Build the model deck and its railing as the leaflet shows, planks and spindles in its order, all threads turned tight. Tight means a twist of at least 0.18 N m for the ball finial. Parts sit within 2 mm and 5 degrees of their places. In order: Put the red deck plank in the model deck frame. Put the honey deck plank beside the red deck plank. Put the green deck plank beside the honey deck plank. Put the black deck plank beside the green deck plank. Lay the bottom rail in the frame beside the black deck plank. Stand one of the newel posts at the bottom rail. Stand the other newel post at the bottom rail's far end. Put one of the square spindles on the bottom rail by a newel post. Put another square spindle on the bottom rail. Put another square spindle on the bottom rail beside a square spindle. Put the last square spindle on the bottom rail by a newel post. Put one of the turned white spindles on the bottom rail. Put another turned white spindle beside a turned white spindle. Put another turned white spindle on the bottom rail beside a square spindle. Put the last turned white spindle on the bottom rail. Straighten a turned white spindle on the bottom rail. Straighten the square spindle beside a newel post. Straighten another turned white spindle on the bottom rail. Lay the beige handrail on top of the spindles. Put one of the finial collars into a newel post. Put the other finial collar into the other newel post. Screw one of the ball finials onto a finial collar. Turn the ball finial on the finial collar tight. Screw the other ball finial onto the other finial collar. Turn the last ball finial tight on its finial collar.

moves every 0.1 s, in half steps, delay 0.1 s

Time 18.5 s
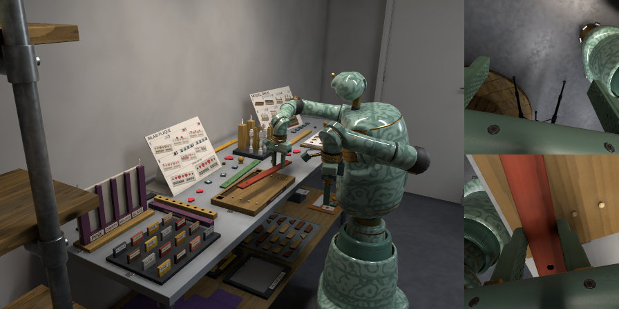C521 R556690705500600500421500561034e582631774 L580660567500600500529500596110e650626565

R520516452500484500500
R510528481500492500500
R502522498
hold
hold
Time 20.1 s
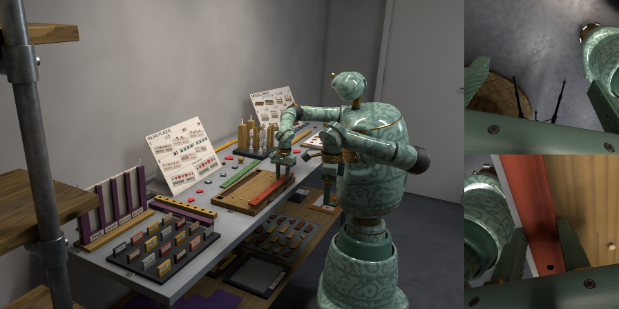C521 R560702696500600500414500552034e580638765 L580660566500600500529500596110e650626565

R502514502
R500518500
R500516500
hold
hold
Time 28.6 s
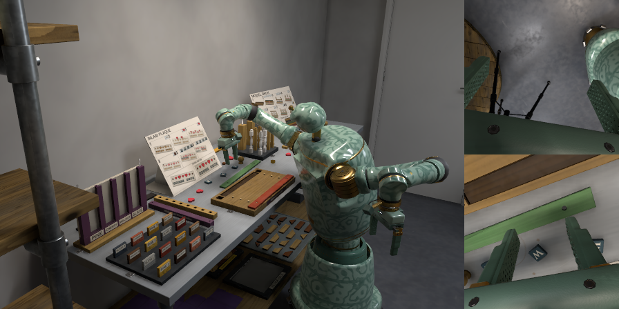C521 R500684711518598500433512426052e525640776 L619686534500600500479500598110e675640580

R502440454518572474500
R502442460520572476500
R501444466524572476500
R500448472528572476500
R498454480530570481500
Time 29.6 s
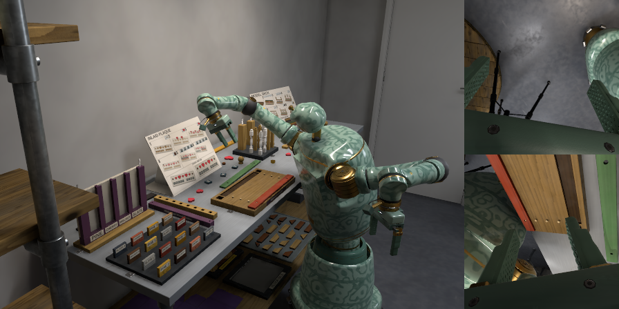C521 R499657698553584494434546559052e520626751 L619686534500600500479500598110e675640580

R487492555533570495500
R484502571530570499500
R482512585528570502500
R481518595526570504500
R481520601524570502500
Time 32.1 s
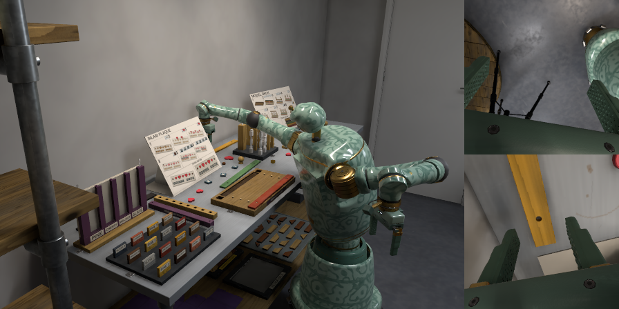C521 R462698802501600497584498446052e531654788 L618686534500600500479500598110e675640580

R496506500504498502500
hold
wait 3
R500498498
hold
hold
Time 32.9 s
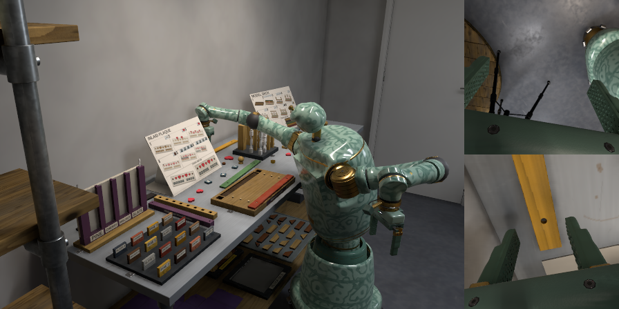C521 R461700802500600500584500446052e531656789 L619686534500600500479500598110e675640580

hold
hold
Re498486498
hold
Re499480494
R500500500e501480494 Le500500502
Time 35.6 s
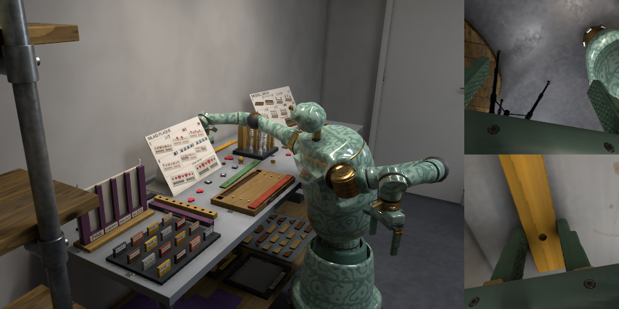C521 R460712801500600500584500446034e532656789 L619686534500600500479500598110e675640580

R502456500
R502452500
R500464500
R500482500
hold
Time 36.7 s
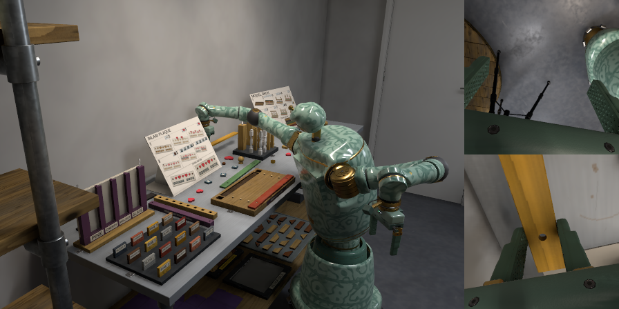C521 R462697801501600499585499447034e532650788 L619686534500600500479500598110e675640580

R537394495497492490500
R539394487497490488500
R540396475497490488500
R540402461497490490500
R538424437499486490500
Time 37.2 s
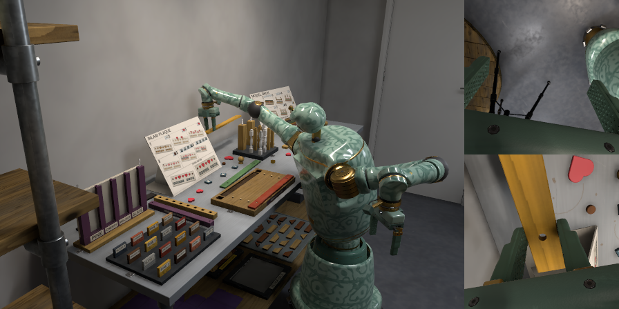C521 R471670799510599497588489454034e533637782 L619686534500600500479500598110e675640580

R532448416501484492500
R525478402503486494500e523486512
R520500393502486496500e513500513
R516510391504486496500e502504504
R514510389504486496500
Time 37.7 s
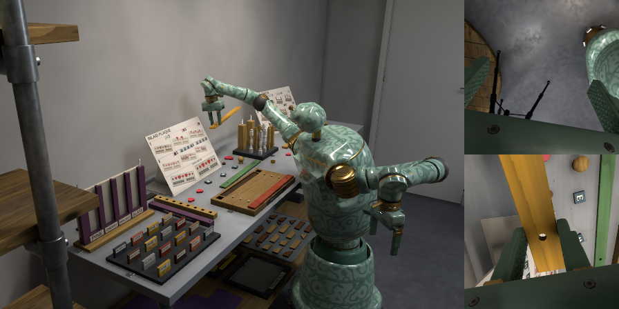C521 R480659777516599500593485465034e539629783 L619686534500600500479500598110e675640580

R514510391504486496500
R516510391504486498500
R516510389504486498500
R516510391504486496500
R514510391502488496500
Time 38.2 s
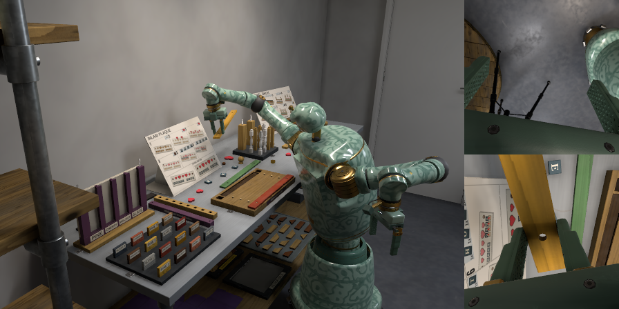C521 R484662747517598508596485477034e533630779 L619686534500600500479500598110e675640580

R514510389502488496500
R516512391504486496500e463494440
R518512389504486496500e468486433
R520514389502488498500
R524520392502488500500
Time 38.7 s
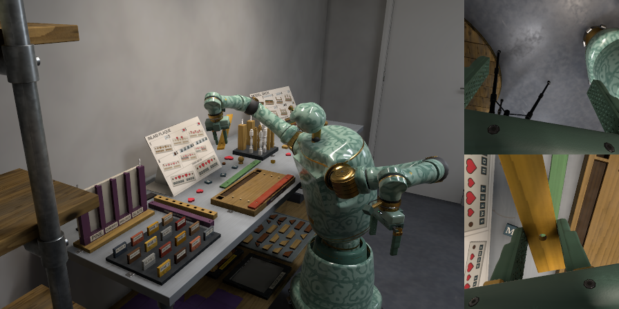C521 R489665718519597515598483488034e524629763 L619686534500600500479500598110e675640580

R527530396500490502500
R533536399496492504500
R543546405491494507500
R548554414489496511500
R553564428485500515500
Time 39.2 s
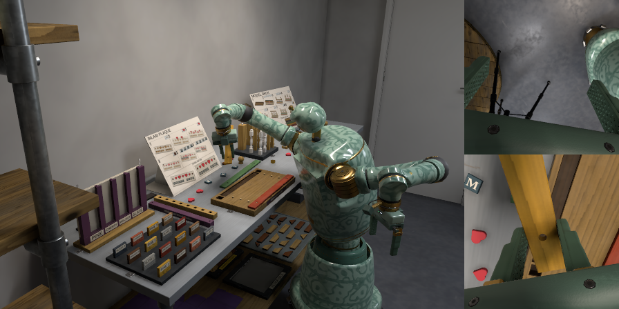C521 R497674690514598515599486496034e514636749 L619686534500600500479500598110e675640580

R557568441482502517500
R548556462485504515500
R536538479487504511500
R519520490
hold
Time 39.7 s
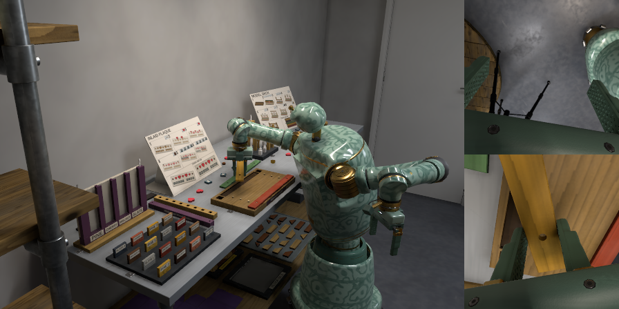C521 R510689677500600501600500495034e508652747 L619686534500600500479500598110e675640580

hold
hold
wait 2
R502500502
R504500502
hold
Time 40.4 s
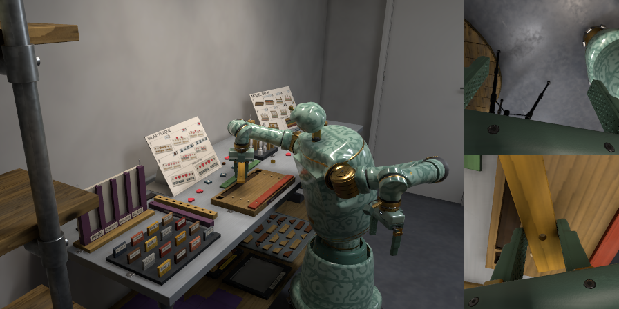C521 R510690677500600500600500495034e508653747 L619686534500600500479500598110e675640580

hold
hold
B500502497
B500508487
B500516473
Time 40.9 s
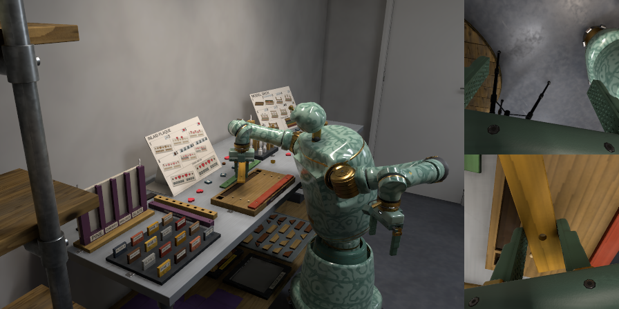C521 R511690677500600500600500494034e509653747 L618686534500600500479500598110e675640580

B500524459
B501531446
B501537437
B501540431
B501541429
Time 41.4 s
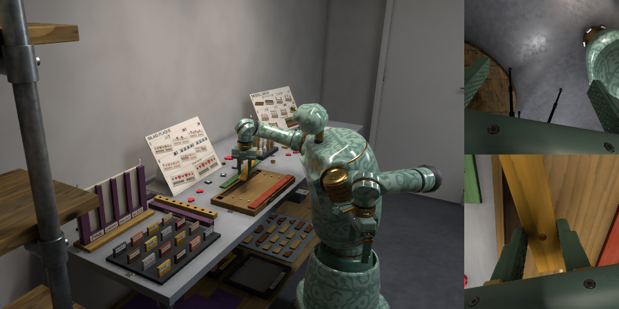C521 R515690685500600500597500475034e524653753 L592686523500600500498500600110e659640560

B501541430
B501540433
R500500500502500500500 B501535440
B501529450
B500522463
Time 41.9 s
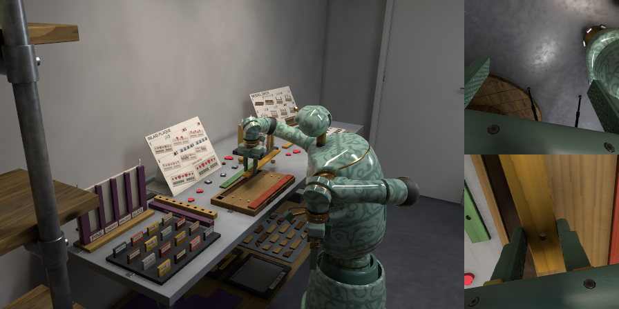C521 R522690692500600501588500452034e548653757 L557686517500600501523499597110e630640536

B500514477
B500506490
hold
hold
hold
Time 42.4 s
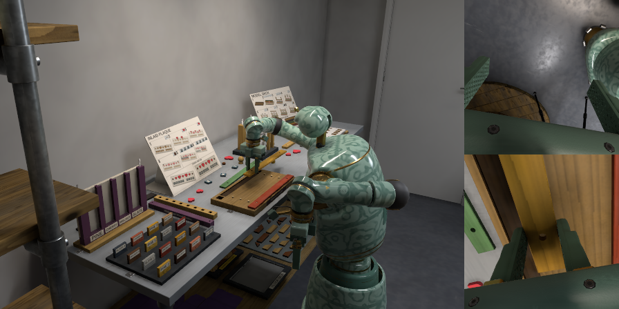C521 R524690694500600500585500447034e556653756 L549686517500600500529500596110e620640530

R500496496
R499486488
R497476472
R493476443
R491482417
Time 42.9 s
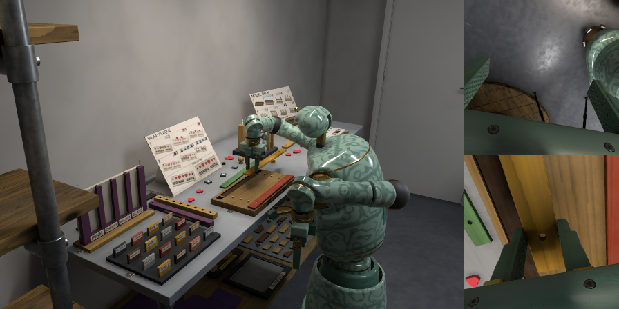C521 R523687690500600501585500447034e554651754 L549686517500600500529500596110e621640530

R488490405
R489496403
R489500403
R489506403
R488518409
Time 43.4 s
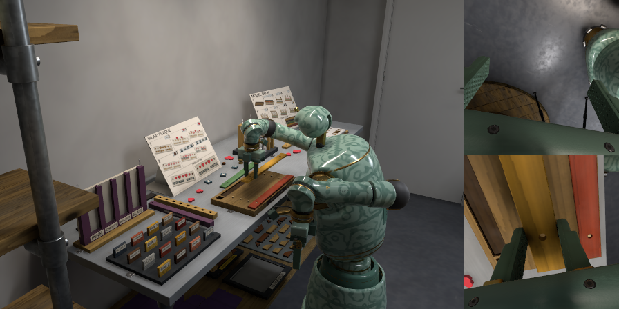C521 R521686664501600501585500447034e543649732 L549686517500600500529500596110e621640530

R489530419
R494536449
R500534482
R500522498
hold
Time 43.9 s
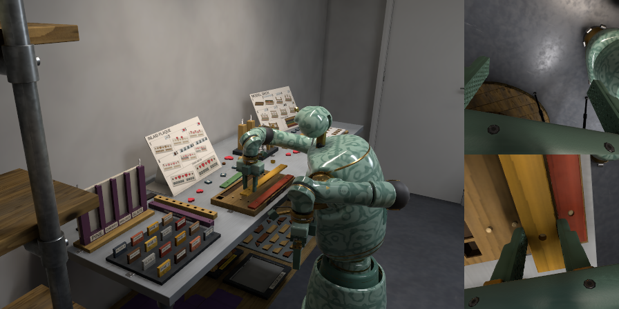C521 R519694649501600501585500447034e538653717 L549686517500600500529500596110e621640530

R502498500502500500500
R502498500
R502502500500500498500
R500514500499500494500
R498528500495500490500
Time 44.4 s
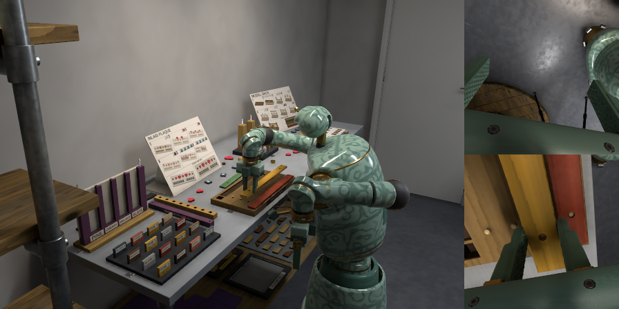C521 R519695649501600501585499447034e538654717 L549686517500600500529500596110e621640530

R500534500495500490500
R500530500497500494500
R500518500
hold
hold
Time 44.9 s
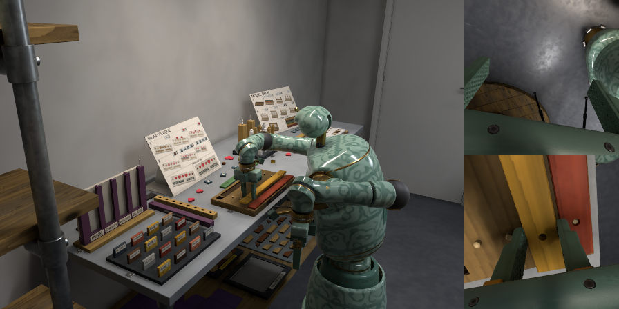C521 R519702649507600497585492447034e537661718 L549686517500600500529500596110e621640530

hold
hold
hold
R502496502
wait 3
R502504500
R502510500
R500510500
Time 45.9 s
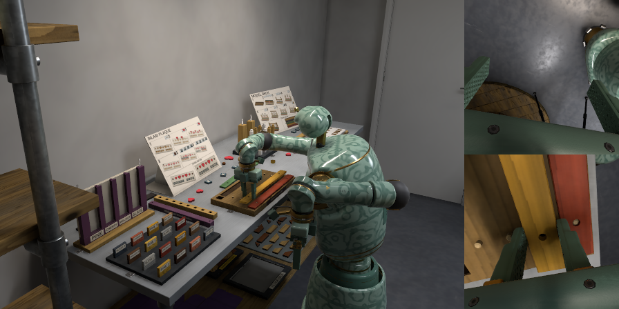C521 R519702649507600497585492447034e537661718 L549686517500600500529500596110e621640530

R500508500
hold
hold
R502500500
hold
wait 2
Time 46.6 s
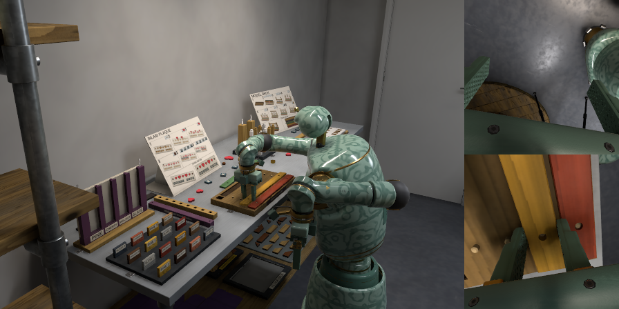C521 R519704649507600497585492447034e537662718 L549686517500600500529500596110e621640530

R502498500500500500510
R502498500500500500508
hold
R500500500
hold
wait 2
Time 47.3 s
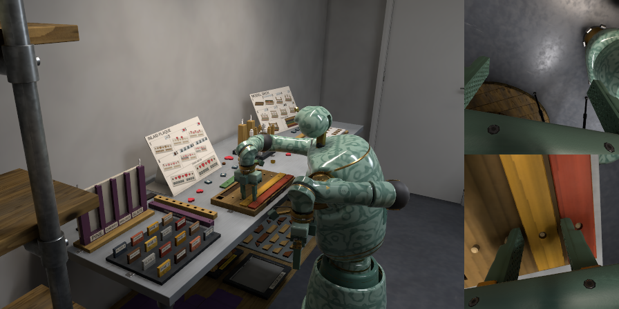C521 R519704649507600497585492447042e537662718 L549686517500600500529500596110e621640530

R500476502
R499456510500500500510
R492452541500498500500
R483458577502498502500
R479470599502498502500
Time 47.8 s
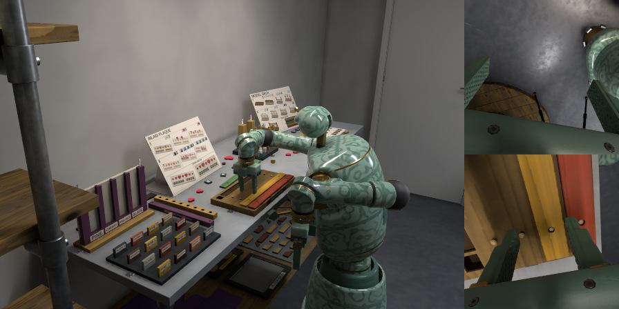C521 R517696655507600497585493448052e538657721 L549686517500600501529500596110e621640530

R478484607502498502500
R476494606502498502500
R476496606502498504500
R476498606504498504500
R476500608504496502500
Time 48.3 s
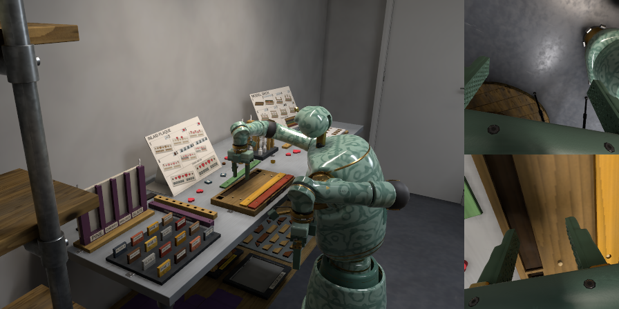C521 R510693684504600498586496450052e546653742 L549686517500600501529500596110e621640530

R476502608502498502500
R476504606502498504500
R479510603504498504500
R479518597504498502500
R486526565
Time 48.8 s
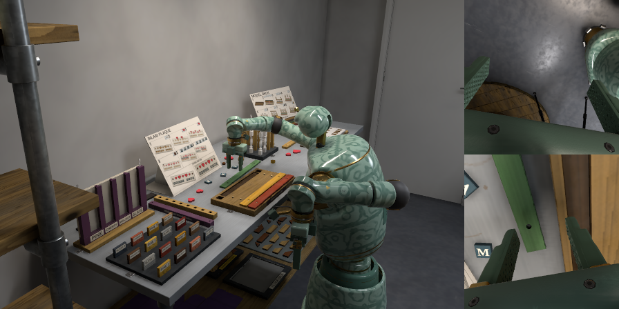C521 R503695712501600500588499452052e556652757 L549686517500600501529500596110e621640530

R493530532
R499520512502500502500
hold
hold
R500500498
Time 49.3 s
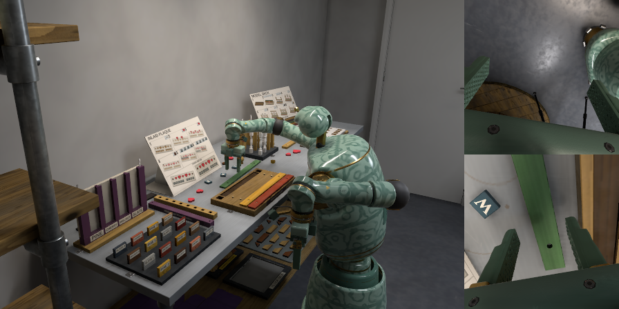C521 R501700719500600501588500452052e559655761 L549686517500600500529500596110e621640530

hold
hold
R502512498
R500528498
R500542498
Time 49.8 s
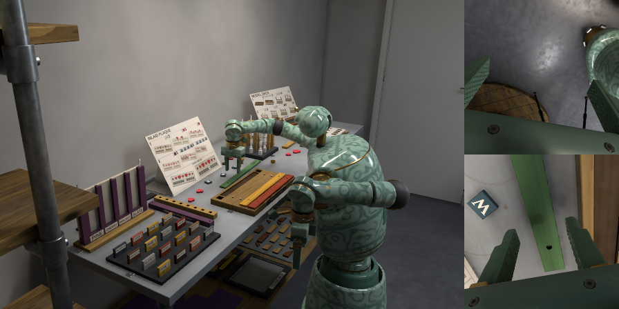C521 R501702719500600501588500452052e559656761 L549686517500600500529500596110e621640530

R500548498
R500540500
R500528500
R502514500
R502504498
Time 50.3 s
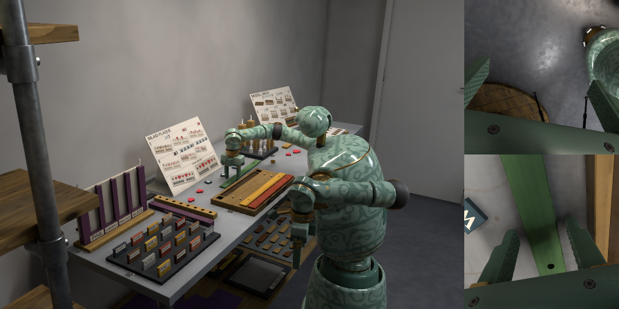C521 R501712719500600501588500452052e559662761 L549686517500600500529500596110e621640530

hold
hold
R500498500498500500472
hold
hold
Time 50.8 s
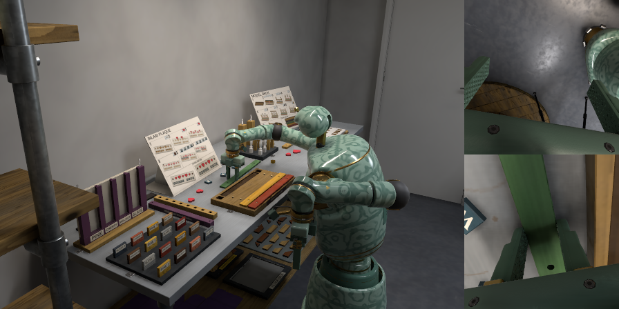C521 R501712719500600500588500452034e559663762 L549686517500600500529500596110e621640530

hold
R502496500
R502478500
R502460500
R500454500
R500456500
R500472500
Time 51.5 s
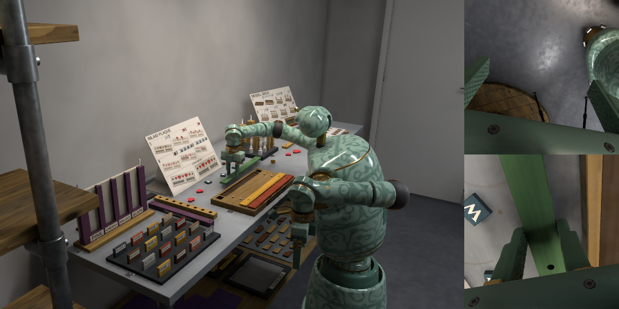C521 R501705719500600500588500452034e559659761 L549686517500600500529500596110e621640530

hold
hold
hold
R502478496502500500500
R505456488
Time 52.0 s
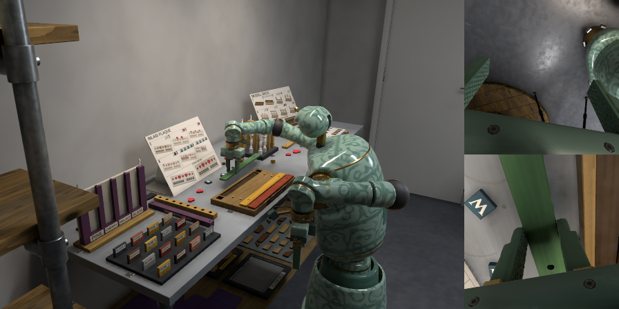C521 R501702719500600500588500452034e559657761 L549686517500600500529500596110e621640530

R511442463500502500500
R516440435
R522452414502502498500
R525470402500502498500
R527484398500502500500
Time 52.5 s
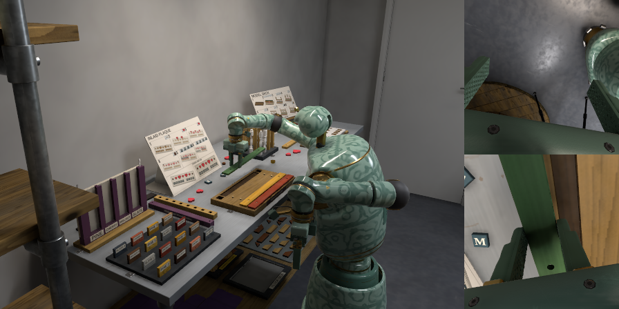C521 R505688703500600501587500451034e555649754 L549686517500600500529500596110e621640530

R527494398500502500500e464506451
R527500398498502500500e461514444
R527504398498502500500
R525510400500502500500
R524518408500502500500
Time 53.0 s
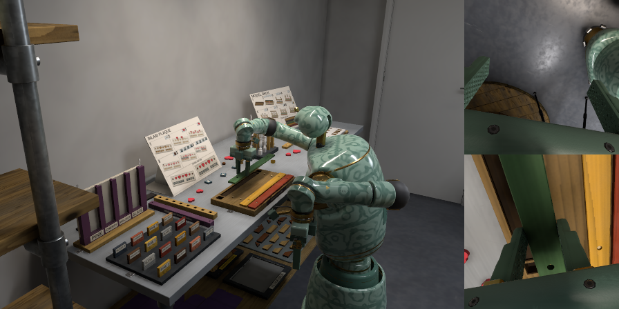C521 R513688675500600501586500448034e546650739 L549686517500600500529500596110e621640530

R517528439
R509530471
R503520492
hold
hold
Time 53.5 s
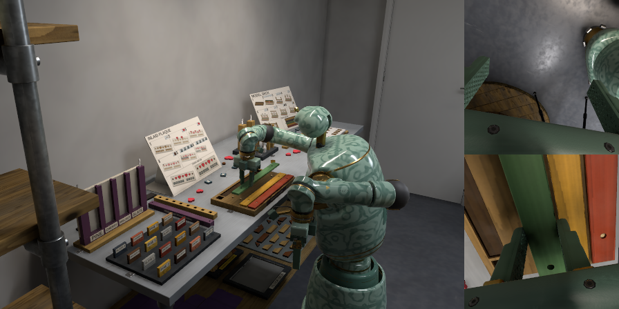C521 R516694664500600501585500448034e541654730 L549686517500600500529500596110e621640530

hold
R500514500496500496500
R500530500493500489500
R502536502495500490500
R502530502497500494500
R502516500
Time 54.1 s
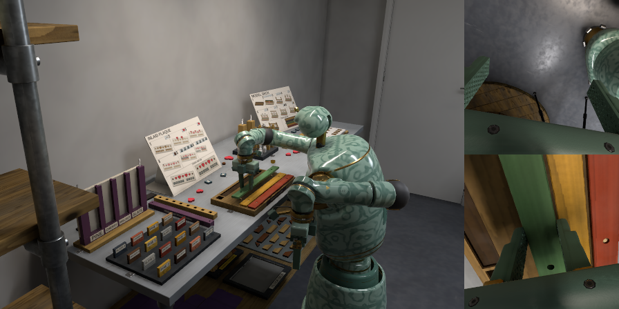C521 R516699664506600497585493448034e540659731 L549686517500600500529500596110e621640530

hold
hold
hold
R500504500
R500510500
R500512500
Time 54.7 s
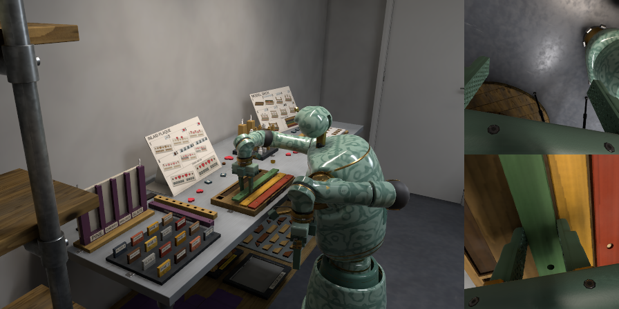C521 R516702664507600496585492448034e540661731 L549686517500600500529500596110e621640530

R502510500500502500500
hold
hold
R502500502
R502500502500500498500
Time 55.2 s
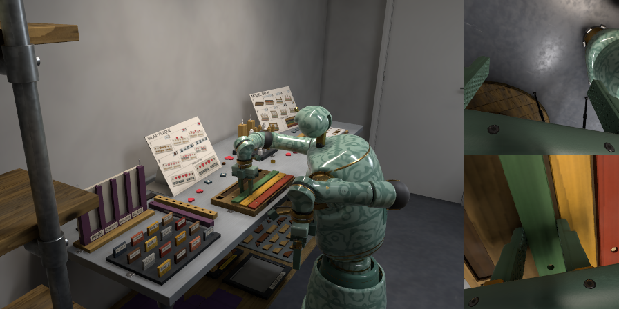C521 R516704664506600496585492447034e540663731 L549686517500600500529500596110e621640530

hold
hold
R502500500500500500510
R502500500500500500508
hold
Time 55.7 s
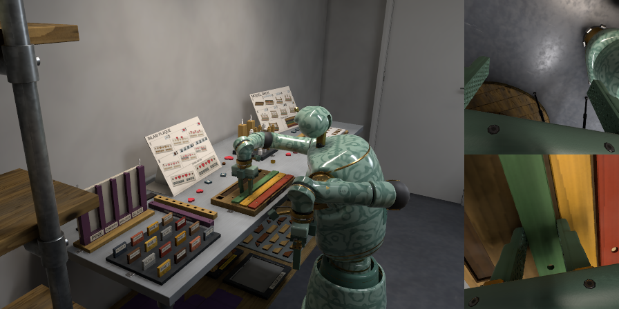C521 R516704664507600496585492447043e540663731 L549686517500600500529500596110e621640530

hold
hold
hold
R500478500500498500500
R500454504500490502510
R501434516498464502500
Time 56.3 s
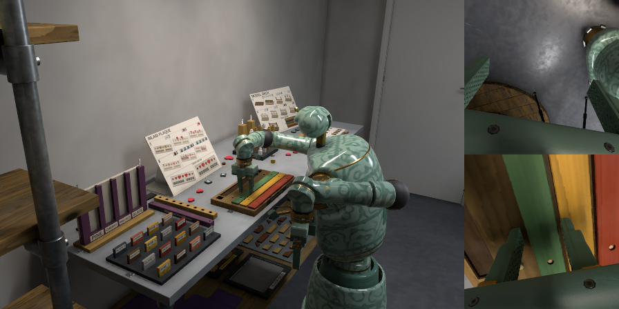C521 R516701664507600496586492449042e540662731 L549686517500600500529500596110e621640530

R497426530496438504500
R495432552495426506500
R494446570498424504500
R493458584498422504500
R490466593497422506500
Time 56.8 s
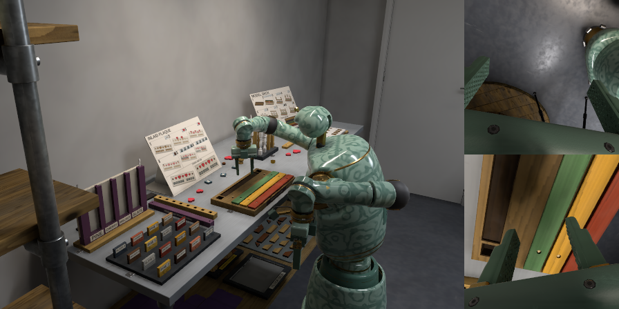C521 R514684677506600496600494508052e546647738 L549686517500600500529500596110e621640530

R491474600499426506500
R491480602500428504500
R489480603502426504500
R491478602502428504500
R491474602502428504500
